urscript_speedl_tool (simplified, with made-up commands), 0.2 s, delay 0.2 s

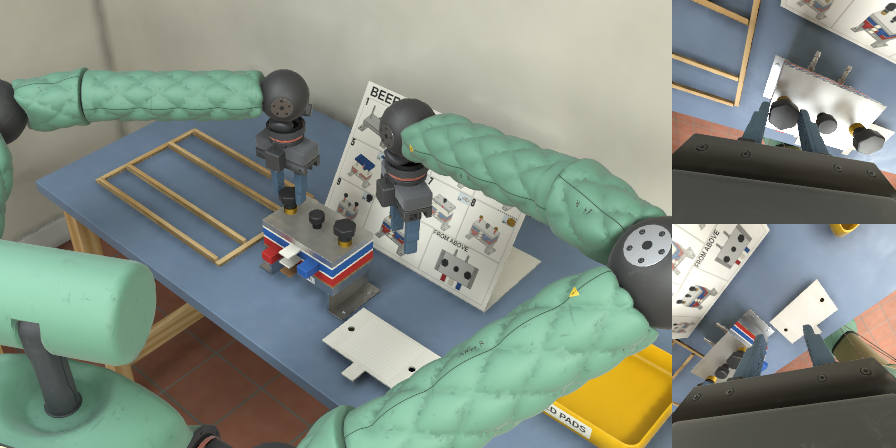R 98 917 1101, 0 100 0, 29 0 -96, 52. L -100 971 1292, 0 100 1, 81 0 -58, 40. Camera 1145, -1 63 78, 100 1 0

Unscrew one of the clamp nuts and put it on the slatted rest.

right: speedl(in_tool([0.000, 0.000, 0.000, 0.00, 0.00, 0.00]), a=5)
right: rq_move(134)
left: speedl(in_tool([0.001, -0.002, -0.001, 0.01, -0.01, -2.01]), a=5)
left: rq_move(189)
